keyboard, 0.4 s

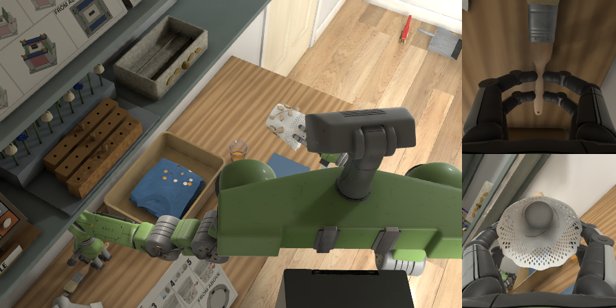R 286 1337 1152, -81 -14 56, 30 73 61, 112, tips 18 -64 147, 18 64 147, -18 64 147, -18 -62 147. L -404 1580 784, 0 100 0, -86 0 50, 6, tips 19 12 130, 18 -10 130, -18 -13 130, -18 14 130. Base. Camera 1606, 2 78 62, 100 -3 0

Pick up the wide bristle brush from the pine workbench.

R> r2 w4 i6 e4 l7 x15 L> d24 r44 w30 i3 q6 l2 x6
